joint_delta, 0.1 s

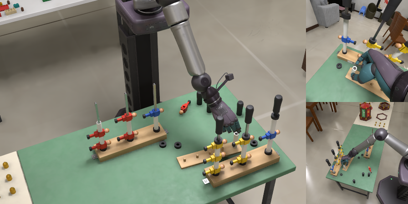R joints 9 67 11 75 82 13 -78, 715 72 121, 0 39 -92, 100 0 0, 19, tips 15 23 124, 15 71 125, 6 43 74, -10 40 66, -21 39 59. Torso joints 804. Base. Camera 1781 -709 1464, -68 28 -68, 41 91 -4

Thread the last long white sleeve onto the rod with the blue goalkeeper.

R492524491470489505516501t500500500i500500500m500500500r500500500l500501499 B500500500
